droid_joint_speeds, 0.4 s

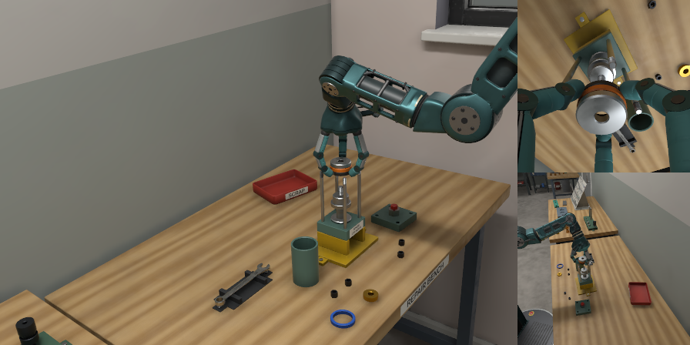R joints -36 22 85 -36 -89 -119, 482 216 212, 0 0 -100, -87 50 0, 43, tips 0 -31 152, 24 14 152, -27 16 153. Torso joints 845. Base. Camera -562 748 729, 87 -28 -41, -33 -94 -7

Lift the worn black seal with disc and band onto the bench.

[-0.13, -0.19, 0.66, -0.10, -0.50, -0.13, 0.81, 0.000, 0.000, 0.000, 0.000, 0.000, 0.000, 0.000, 0.000, 0.000, 0.000, 0.000, 0.000, 0.000]
